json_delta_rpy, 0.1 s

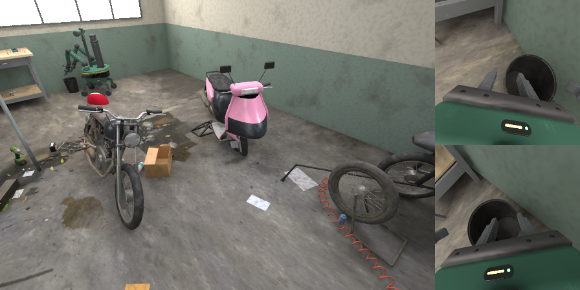R 536 -177 385, 59 8 -81, 2 -100 -8, 51. L 543 40 389, 55 -9 -83, -10 -99 5, 52. Base. Camera -1902 4855 1786, -10 -82 -56, -99 11 1

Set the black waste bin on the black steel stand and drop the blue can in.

{"right": {"position": {"x": -2.6, "y": -8.2, "z": -7.5}}, "left": {"position": {"x": -5.6, "y": -3.5, "z": -9.6}, "rotation": {"roll": -0.4, "pitch": -1.1, "yaw": 1.8}}}
